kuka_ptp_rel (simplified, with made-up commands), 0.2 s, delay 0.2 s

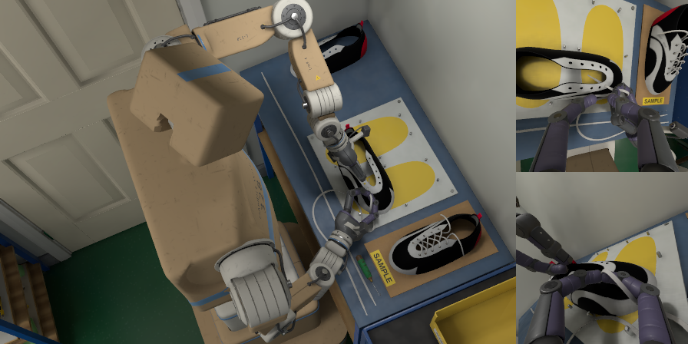R joints -6 -3 -20 61 -17 27 114, 392 -13 63, 81 58 -5, 42 -65 -63, 0, tips 0 -7 130, 0 5 131. L joints 90 5 -127 100 -35 -22 -84, 377 32 110, 26 -30 -92, 9 -94 33, 15, tips 0 16 146, 0 -16 146. Torso joints 621. Base. Camera 51 -580 1660, 5 43 -90, 92 -37 -12

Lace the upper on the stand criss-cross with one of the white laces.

R: PTP_REL {A1 0.47, A2 -0.04, A3 -0.08, A4 -1.24, A5 0.00, A6 0.79, A7 -0.06}
L: PTP_REL {A1 -5.16, A2 7.80, A3 2.14, A4 -9.56, A5 8.18, A6 16.56, A7 -16.18}
L: GRIP(18.8)
L: SET_thumb({thumb_x 0.0, thumb_y 0.9, thumb_z 0.0})
L: SET_index({index_x 0.0, index_y -1.8, index_z -0.1})
SET_torso({t1 2.5})
